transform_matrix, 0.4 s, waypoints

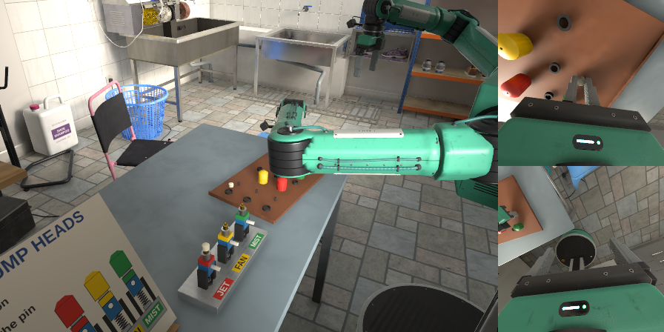R 549 -172 317, 0 0 -100, 0 -100 0, 110. L 622 146 23, -1 0 -100, 28 -96 0, 15. Camera 30 1045 642, 56 -66 -50, -75 -66 3
right matrix: 1.000 -0.001 -0.002 0.549 -0.001 -1.000 0.000 -0.172 -0.002 0.000 -1.000 0.317; gripper: 0.110
left matrix: 0.960 0.280 -0.008 0.622 0.280 -0.960 0.001 0.146 -0.008 -0.004 -1.000 0.023; gripper: 0.015

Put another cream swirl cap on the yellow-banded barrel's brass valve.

right matrix: 1.000 -0.001 -0.001 0.549 -0.001 -1.000 0.000 -0.172 -0.001 0.000 -1.000 0.317
left matrix: 0.960 0.280 -0.008 0.614 0.280 -0.960 0.001 0.171 -0.007 -0.004 -1.000 0.055; gripper: 0.012
